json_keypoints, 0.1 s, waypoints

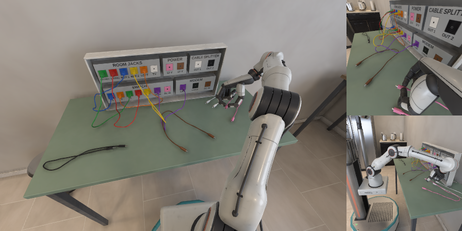R 583 -197 69, -47 24 -85, 61 79 -12, 0, tips 24 52 155, 26 78 157, 9 63 94, -14 60 84, -31 58 76. Base. Camera 23 147 583, 71 -7 -70, -10 -100 0
{"arm": {"points": [638.8, -225.5, 171.3, 576.5, -205.1, 70.3, 588.7, -189.3, 68.0], "thumb": [24.5, 52.0, 154.7], "index": [26.5, 78.3, 156.9], "middle": [9.4, 63.1, 93.8], "ring": [-13.9, 59.9, 83.6], "little": [-30.6, 57.7, 75.7]}, "base": [0.0, 0.0, 0.000]}

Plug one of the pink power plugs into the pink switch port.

{"arm": {"points": [639.1, -225.9, 171.3, 576.6, -205.3, 70.5, 588.7, -189.5, 68.2], "thumb": [26.5, 63.9, 149.7], "index": [28.5, 67.4, 151.0], "middle": [9.4, 63.1, 93.9], "ring": [-13.9, 60.0, 83.5], "little": [-30.6, 58.8, 74.9]}, "base": [-0.1, 0.0, 0.000]}
